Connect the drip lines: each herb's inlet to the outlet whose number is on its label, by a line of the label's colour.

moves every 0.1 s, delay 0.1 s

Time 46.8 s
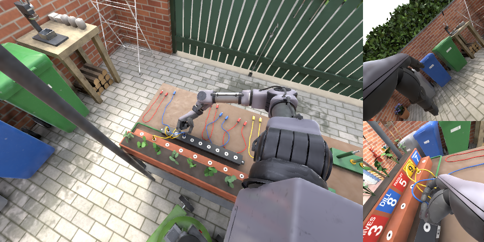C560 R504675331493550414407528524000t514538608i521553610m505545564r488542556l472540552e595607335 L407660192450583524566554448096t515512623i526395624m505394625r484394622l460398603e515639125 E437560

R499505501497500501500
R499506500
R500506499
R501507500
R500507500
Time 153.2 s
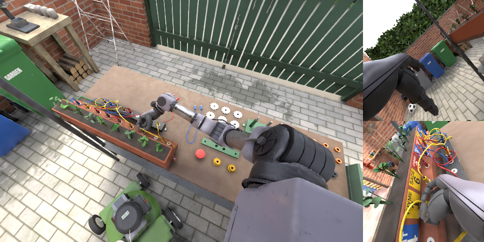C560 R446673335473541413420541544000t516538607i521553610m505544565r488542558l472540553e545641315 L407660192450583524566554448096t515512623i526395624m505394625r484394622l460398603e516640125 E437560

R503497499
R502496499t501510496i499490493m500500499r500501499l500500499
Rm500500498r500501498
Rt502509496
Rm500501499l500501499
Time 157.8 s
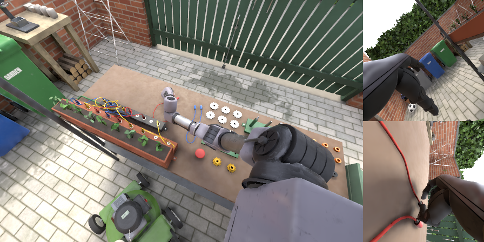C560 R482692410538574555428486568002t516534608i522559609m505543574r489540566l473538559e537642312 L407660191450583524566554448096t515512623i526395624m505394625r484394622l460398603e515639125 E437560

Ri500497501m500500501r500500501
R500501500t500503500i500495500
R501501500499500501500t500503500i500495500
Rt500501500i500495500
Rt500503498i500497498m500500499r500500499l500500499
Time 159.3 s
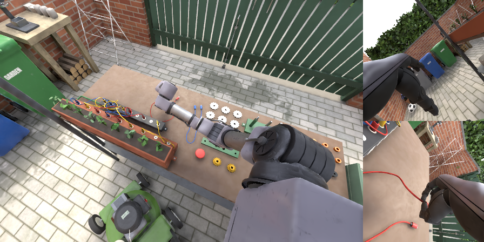C560 R474671395521594525429497570000t514539608i521553610m505544566r488541558l473538553e542641315 L407660192450583524566554448096t515512623i526395624m505394625r484394622l460398603e515639125 E437560

R480479465469499515500t503509496i499491494m500501498l500501499
R481484468470499515500
R483488470470499515500t503510495i499490493r500501499l500501499
R484492471469500515500l500501499
R485496473469500515500t502506497i499493496
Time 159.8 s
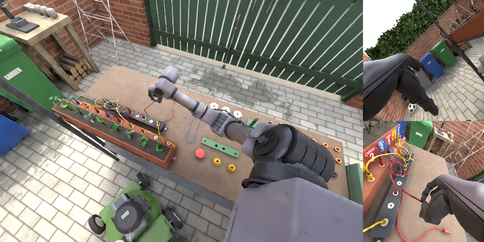C560 R463662375495596473426514565000t514539608i521553610m505545563r488542557l472539552e546635325 L407660192450583524566554448096t515512623i526395624m505394625r484394622l460398603e515639125 E437560

R486502475470500515500t502504498i500495497m500500502r500499502l500500501
R488508477470500516500m500499503r500499503l500499503
R489518480471500515500
R491526485474500514500m500499503r500499503l500499502
R494531490482501509500
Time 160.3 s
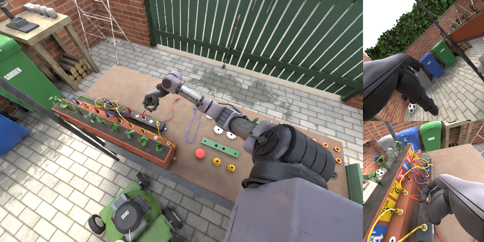C560 R455663360474565429419526553000t514539608i521553610m505544566r488542559l473539554e551631329 L407660192450583524566554448096t515512623i526395624m505394625r484394622l460398603e515639125 E437560

R497532495491501505500
R499523498
R500512500
Rl500500501
R500501501500500499500
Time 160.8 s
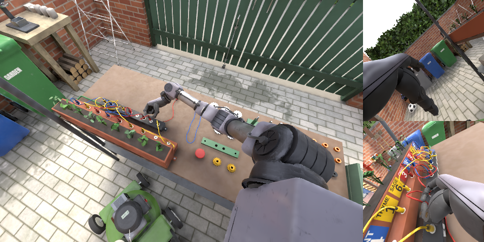C560 R453675356469550419417527549000t514539608i521553610m505543568r489541561l473539554e546633327 L407660191450583524566554448096t515512623i526395624m505394625r484394622l460398603e515639125 E437560

Rm500501499r500501498l500500499
Rm500501498
Rr500501498l500501498
R500503500499500499500m500500498
R500505500498500499500
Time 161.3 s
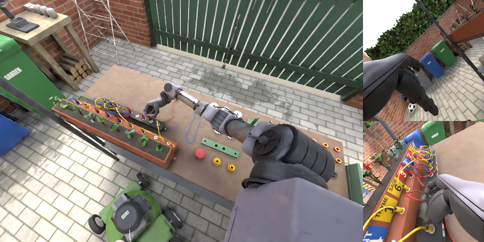C560 R453675357469550419417528549000t514539608i521553610m505544566r488542559l473539553e546633327 L407660192450583524566554448096t515512623i526395624m505394625r484394622l460398603e515639125 E437560

R500506500
R500506500
R500507499
R500507499
R501509499t502505498r500500499
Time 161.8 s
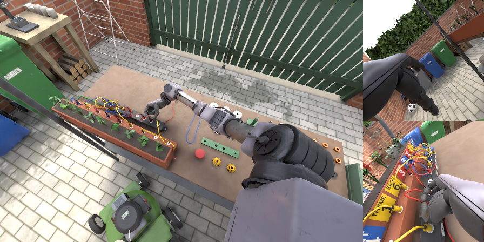C560 R453678357469549418417529548000t514539608i521553610m505544565r488542558l472540553e544633326 L407660192450583524566554448096t515512623i526395624m505394625r484394622l460398603e515639125 E437560

R501510499t502506498i500494497m500500499l500500499
R502511498500500499500t501507497i499493496
R502512497t501508497
Ri499492495
Rt500510497
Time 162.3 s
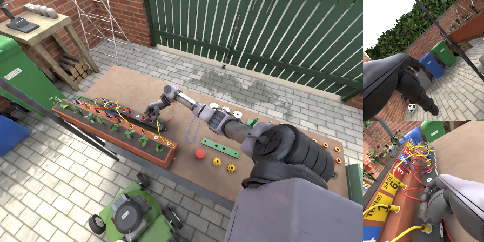C560 R453681357469549418417529548000t516538608i521553610m505544564r488542557l472540552e542633326 L407660192450583524566554448096t515512623i526395624m505394625r484394622l460398603e515640125 E437560

R502502498t501511496i500491494
R502497499r500500499
R501497500t501511495i499490493m500501499
hold
hold
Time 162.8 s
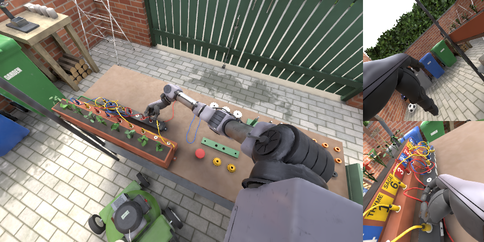C560 R453680357470549418418530548000t515539608i521553610m505545564r488542557l472540552e543633326 L407660192450583524566554448096t515512623i526395624m505394625r484394622l460398603e515639125 E437560

Rt502509496i499491494
R500500501t502503498i500498497m500499504r500499504l500499503
Rt501496500i501505499m500498508r500500506l501498506
R501497502t501493501i501507500m500500507r500500507l500498507
R503490505t501493501i501507501m500500506r500499505
R506483510502500499500i500504500m500500504r500498504
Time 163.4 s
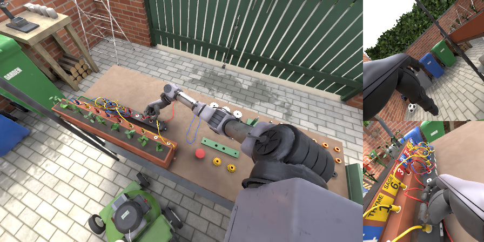C560 R453679357470549418417529548002t516534608i522559609m505544571r489542563l473537559e543633326 L407660191450583524566554448096t515512623i526395624m505394625r484394622l460398603e515639125 E437560

R513476519511501494500t500499500i500501500
R520474528521501488500
R525478531527501485500
R525485531530501484500
R524493528531501483500
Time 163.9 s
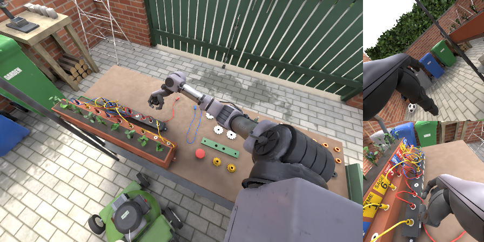C560 R463669370479576438423526558005t516532609i522561610m505544574r489540566l473537560e552630330 L407660192450583524566554448096t515512623i526395624m505394625r484394622l460398603e515639125 E437560

R523497527530501483500
R523501526530501483500
R524504526531501483500
R522508524531501483500
R522510524532501482500
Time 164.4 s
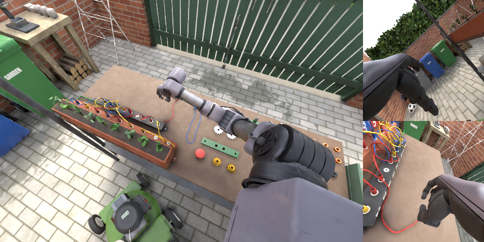C560 R476669387505599489431512571005t516532609i522561610m505544574r489540566l473537560e554633327 L407660192450583524566554448096t515512623i526395624m505394625r484394622l460398603e515639125 E437560

R521513523531502482500
R522517522531502483500
R520521520529501483500
R517523516526501485500
R512524513520500488500
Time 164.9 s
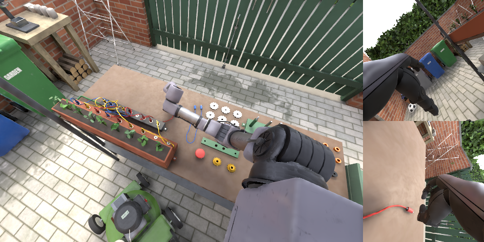C560 R488675401534586539434492574005t516532609i522561610m505544574r489540566l473537560e551642314 L407660191450583524566554448096t515512623i526395624m505394625r484394622l460398603e515639125 E437560

R509524508513500492500
R505518504
R502511501502500499500
hold
R500502500
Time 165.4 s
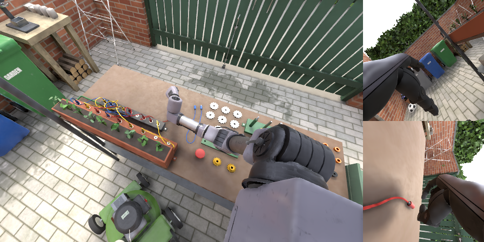C560 R492683404542574552433486573005t516532609i522561610m505544574r489540566l473537560e549645309 L407660192450583524566554448096t515512623i526395624m505394625r484394622l460398603e515639125 E437560

hold
hold
hold
R500510499500497500500
R500520498500495500500t500502500i500498500
R500524497500495500500t500503499i500497499r500500499
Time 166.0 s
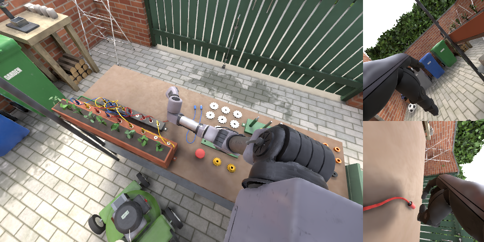C560 R491685404541574553432486572005t516532609i522561610m505544574r489540566l473537560e549645309 L407660192450583524566554448096t515512623i526395624m505394625r484394622l460398603e515639125 E437560

R499520498500496500500t500502500i500499500r500501500
R499512499t500504500i500497500
R500507500i500496500
R500503500t500503500i500495500
Rt500503500i500495500r500499500
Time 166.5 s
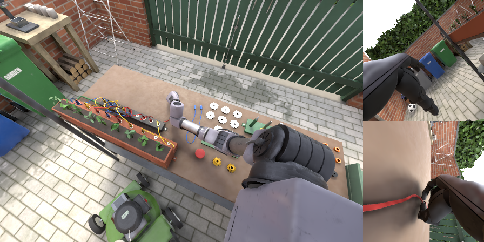C560 R491694404538574555428486568000t516537608i522557609m505544574r489541566l473537560e549646307 L407660192450583524566554448096t515512623i526395624m505394625r484394622l460398603e515639125 E437560

Rt500504500i500495500
Rt500502499i500498499
R501500499t501506496i500494496m500500498r500500498l500501498
R501493497499499500500t501510494i499490494m500500497r500500497l500500497
R500481494499499501500t501509495i499491495m500500497r500500497
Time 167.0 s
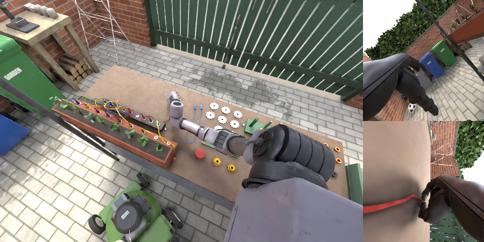C560 R491693404538574555428486568000t515538609i521554610m505544574r489540566l473538559e549646307 L407660192450583524566554448096t515512623i526395624m505394625r484394622l460398603e515639125 E437560

R498467486494498504500t502506497i500494496m500500497r500500497l500500498
R496459474488497507500t502504498i500495497m500500497r500500497l500500498
R494455460481495510500t502505498m500500497r500500497l500500498
R493458451476495511500t502506498i500494497m500500497r500500497l500500498
R493461446472495512500t502507497i499493496m500500497r500501497l500501498
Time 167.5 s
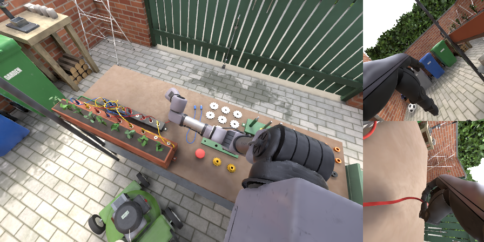C560 R489677392528585544426490566000t514539608i521553610m505544568r489540561l473538555e560645308 L407660192450583524566554448096t515512623i526395624m505394625r484394622l460398603e515639125 E437560

R493464443469495513500t502508496i499492495m500500497l500501498
R494469442468495513500t502509495i499491494m500500497r500501498l500501498
R494474443468496513500t502510495i499490494r500501498
R495478445467497512500m500501498r500501499l500501499
R496482446467498512500r500502499l500501499
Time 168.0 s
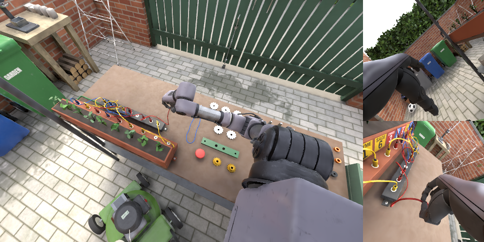C560 R485661361504600497421505561000t514539608i521553610m505544564r488541557l473539552e578632322 L407660192450583524566554448096t515512623i526395624m505394625r484394622l460398603e515639125 E437560

R496486449467500512500l500501499
R496490452467501512500
R497496455467502512500
R499503458467503512500
R500514465469504512500
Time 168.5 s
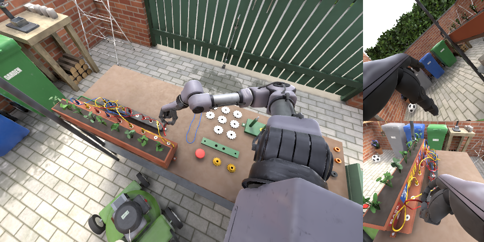C560 R483654333485581443417521552000t514539608i521553610m505545563r488543556l472540551e593602338 L407660192450583524566554448096t515512623i526395624m505394625r484394622l460398603e515639125 E437560

R501524471472505512500
R501530482482505508500
R502532491492504503500
R501523497
R500512500t502509495i499491494
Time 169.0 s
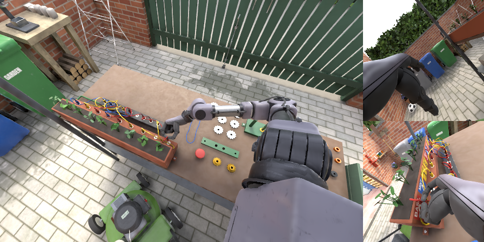C560 R483665319469550419417527548000t514539608i521553610m505545563r488543556l472540551e596616327 L407660191450583524566554448096t515512623i526395624m505394625r484394622l460398603e515639125 E437560

R500504502500500500500t502506497i500494496
Rt502504498i500495497
hold
Rm500500501r500499501l500500501
hold
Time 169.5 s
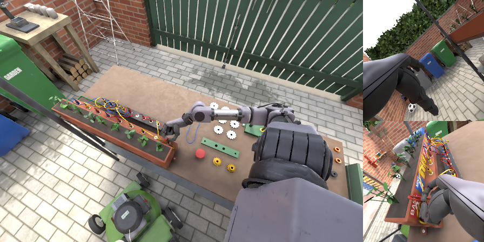C560 R483668319469549419417527549000t514539608i521553610m505545563r488543556l472540551e596620324 L407660192450583524566554448096t515512623i526395624m505394625r484394622l460398603e515639125 E437560

hold
hold
R499503499503500499500
R499505498506500498500
R499505498
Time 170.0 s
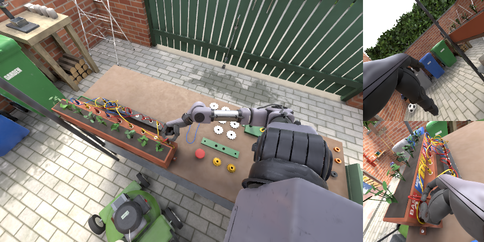C560 R483669319469552420417527549000t514539608i521553610m505545564r488542557l472540552e596621323 L407660192450583524566554448096t515512623i526395624m505394625r484394622l460398603e515639125 E437560

R500506499502500499500
R500507500
R500507499
R501509499t502506498m500500501r500500501
R501511499
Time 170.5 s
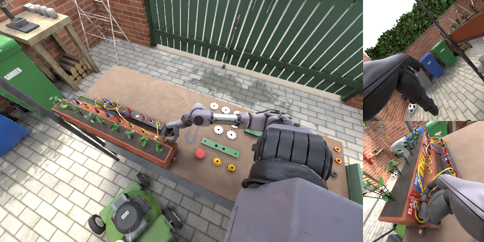C560 R482671318470555422417526550000t515538608i521553609m505545564r488542557l472540552e595625319 L407660192450583524566554448096t515512623i526395624m505394625r484394622l460398603e515639125 E437560

R502511498t501507498i499494497
R502512498t500508497i499493496m500500499r500500499
Rt499509497i499492495
Rt499510497i499491495
R504504501t499511497i499491495
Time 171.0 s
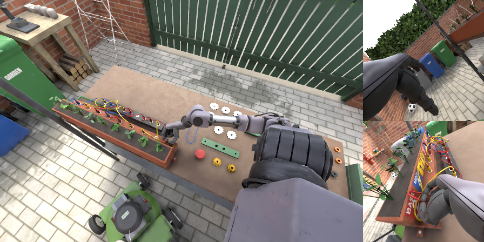C560 R482673318470555422417525550000t518537607i521553610m505545564r488542557l472540552e594627317 L407660192450583524566554448096t515512623i526395624m505394625r484394622l460398603e516640125 E437560

R503499502t499512496i499490494
R502498501l500500499
hold
hold
Rt501508497i500492495m500500499r500501499
R500500500t500505498i499495497
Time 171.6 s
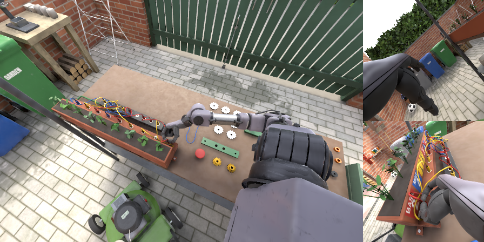C560 R482672319470555422418526550000t516539608i521553610m505545563r488542556l472540551e595625319 L407660192450583524566554448096t515512623i526395624m505394625r484394622l460398603e515639125 E437560

R500495500
R500490500m500500501r500500501
R500488499
R499488500m500500502r500499502l500500501
R500491505t502504498i499494496
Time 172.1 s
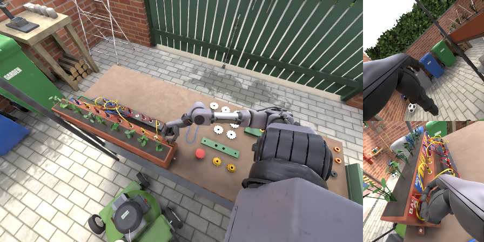C560 R483669318470555422418527550000t514540608i521553610m505545563r488543556l472540551e596622321 L407660191450583524566554448096t515512623i526395624m505394625r484394622l460398603e515639125 E437560

R503494509t503505498i500494496
R504496510t503506497i500493496
R504499509l500499501
R503504505
R501506500t503504498i500495497m500500499r500500499l500500499
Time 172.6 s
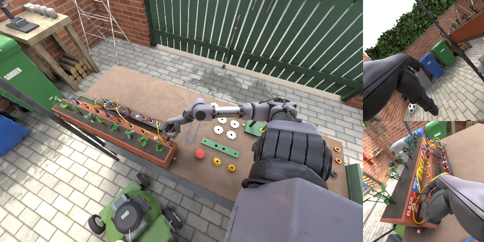C560 R484667322470555422418526550000t514541608i521552610m505545565r488542558l472539552e597615327 L407660192450583524566554448096t515512623i526395624m505394625r484394622l460398603e515639125 E437560

R498505495l500501499
R496503492
R496501491t503506498i500494497m500500499r500501499
R497500492t503507497i500494496
R498500495t503508496i499493495l500500499
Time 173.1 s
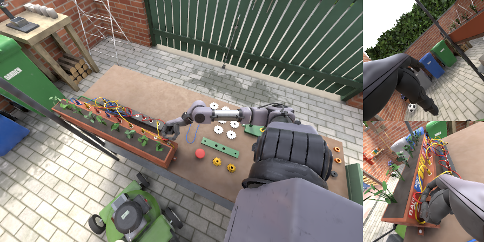C560 R483668319470555422418526550000t514540608i521551610m505545563r488543556l472540552e596620324 L407660191450583524566554448096t515512623i526395624m505394625r484394622l460398603e515639125 E437560

R499499498t503505498i500495497
hold
hold
Rl500500501
hold
Rm500500501r500500501
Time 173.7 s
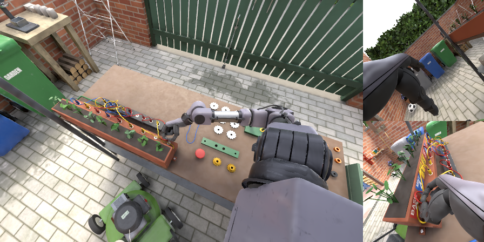C560 R482668318470555422418526550000t514540608i521551610m505545563r488543556l472540551e596621323 L407660192450583524566554448096t515512623i526395624m505394625r484394622l460398603e515639125 E437560

Rt502502499i500499498m500499503r500499503l500499502
Rt502496500i500505499m500500506r500497506l501498505
Rt502492500i501509499m500500506r500499506l501498507
Rm500500506r500499506
Rm500499505r500499504l500500503
Rm500499504
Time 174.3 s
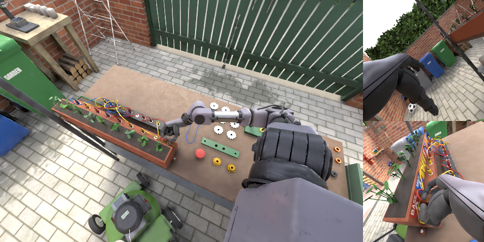C560 R482668318470555422418526550003t515534608i522559609m505544570r489541563l473538558e596621323 L407660192450583524566554448096t515512623i526395624m505394625r484394622l460398603e515639125 E437560

hold
hold
R499502500503500502500
R499503500507500504500
R499505499513500506500
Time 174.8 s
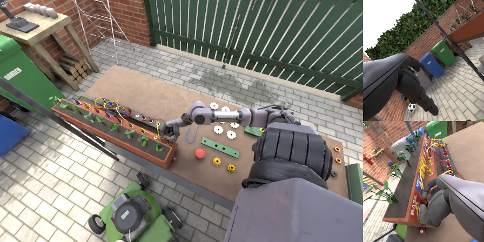C560 R482668319470556423417525551005t515532608i522561609m505543574r489540566l473538559e596621322 L407660192450583524566554448096t515512623i526395624m505394625r484394622l460398603e515639125 E437560

R499506499517500508500
R499507499516500509500
R499506499513500507500
R500504499509500504500
R500502500504501502500
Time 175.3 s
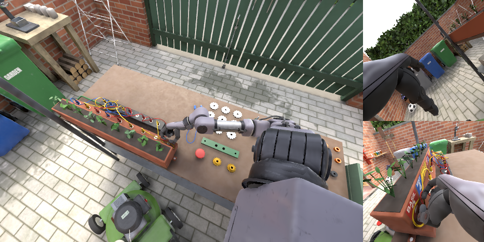C560 R481672319462569439416501554005t515532608i522561609m505543574r489540566l473538559e599627312 L407660191450583524566554448096t515512623i526395624m505394625r484394622l460398603e515639125 E437560

R500501500501501501500
hold
hold
hold
R500501501
